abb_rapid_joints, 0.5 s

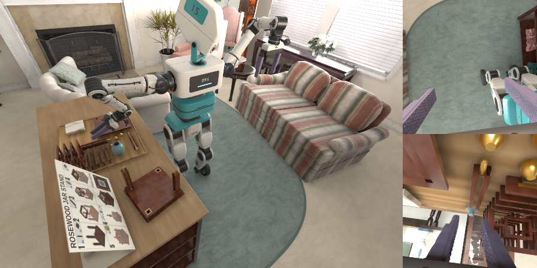R joints 7 101 -128 128 -17 -90 25, -114 -642 888, -8 -86 -50, 100 -9 -1, 40. L joints 8 137 23 104 -35 102 -153, 298 324 1266, 0 0 -100, 0 -100 0, 128. Torso joints 391. Base. Camera 952 -605 1716, -59 45 -67, 56 83 6
T_ROB_R: MoveAbsJ [7.1,101.4,-128.3,128.5,-16.7,-90.0,25.1], vmax, fine, tool0;
T_ROB_R: g_MoveTo 40.3;
T_ROB_L: MoveAbsJ [8.2,136.9,23.3,104.3,-35.2,101.9,-152.6], vmax, fine, tool0;
T_ROB_L: g_MoveTo 128.0;
Set_torso [390.5];
Set_base [0.0,0.0,0.0];

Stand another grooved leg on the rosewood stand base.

T_ROB_R: MoveAbsJ [2.2,97.0,-124.5,126.2,-17.2,-92.2,26.9], vmax, fine, tool0;
T_ROB_L: MoveAbsJ [8.2,137.0,23.4,104.2,-35.2,102.0,-152.7], vmax, fine, tool0;
